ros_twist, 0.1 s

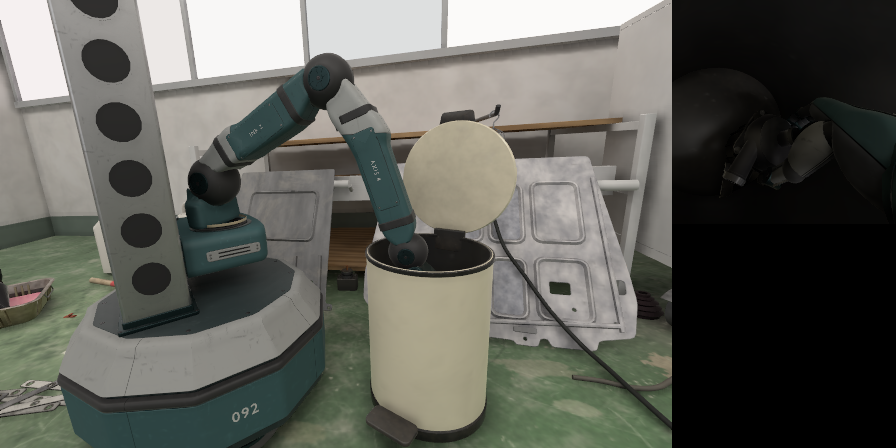R 367 -393 123, -35 -13 -93, 89 -35 -29, 78, tips 15 2 124, 20 96 125, 4 93 125. Camera -90 -776 555, 50 83 -23, 85 -53 -6

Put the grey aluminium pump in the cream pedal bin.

twist: {linear: {x: 0.000, y: 0.000, z: 0.000}, angular: {x: 0.00, y: 0.00, z: 0.00}}
gripper: {position: 0.096}
thumb: {thumb_x: 0.000, thumb_y: -0.075, thumb_z: -0.011}
index: {index_x: -0.003, index_y: 0.021, index_z: 0.000}
middle: {middle_x: -0.002, middle_y: 0.057, middle_z: 0.000}
